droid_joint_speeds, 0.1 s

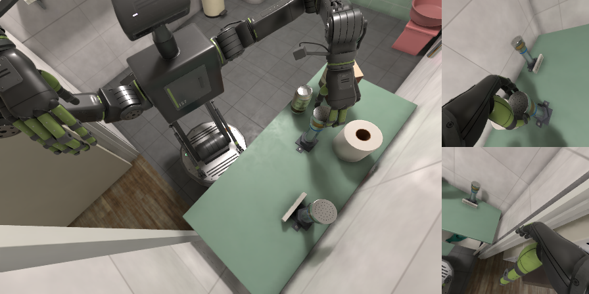R joints 165 50 -92 91 -64 115 -133, 277 -255 451, 0 0 -100, 100 0 0, 96, tips 15 -12 123, 21 106 124, 4 106 125, -13 107 122, -28 104 102. L joints 138 66 -114 106 103 -69 17, 465 283 205, 1 -1 -100, -92 39 -1, 54, tips 23 -12 124, 23 -82 125, 4 -79 125, -10 -43 56, -22 -42 51. Torso joints 303. Camera 615 -92 743, -40 10 -91, 52 84 -14

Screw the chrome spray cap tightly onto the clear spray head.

[0.00, -0.01, 0.00, 0.00, 0.00, 0.00, 0.00, 0.00, 0.000, 0.000, 0.000, 0.000, 0.000, 0.000, 0.000, 0.000, 0.000, 0.000, 0.000, 0.000, 0.000, 0.000, 0.000, 0.02, -0.02, 0.03, -0.04, 0.03, -0.04, -0.02, 0.32, -0.017, 0.076, 0.000, 0.000, -0.077, 0.000, 0.005, -0.085, 0.001, 0.000, 0.006, 0.010, 0.000, 0.000, 0.000, 0.000]
